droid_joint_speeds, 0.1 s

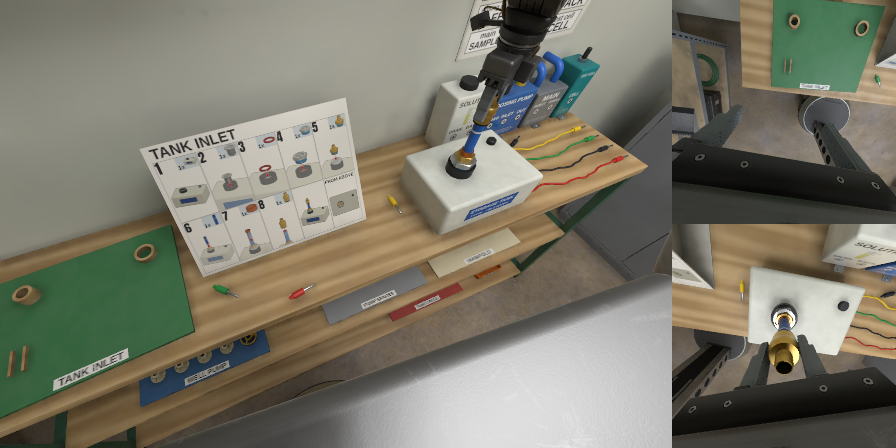R joints 128 46 -136 85 -75 27 94, 541 -471 278, 0 0 -100, 48 -88 0, 38. L joints -1 131 2 113 -72 37 120, 355 534 381, 0 0 -100, 0 -100 0, 110. Torso joints 737. Base. Camera 119 -22 642, 55 -17 -82, -30 -95 0

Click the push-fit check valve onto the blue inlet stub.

[-0.03, 0.02, 0.01, 0.03, 0.02, -0.03, 0.02, 0.74, 0.00, 0.00, 0.00, 0.00, 0.00, 0.00, 0.00, 0.00, 0.000, 0.000, 0.000, 0.00]
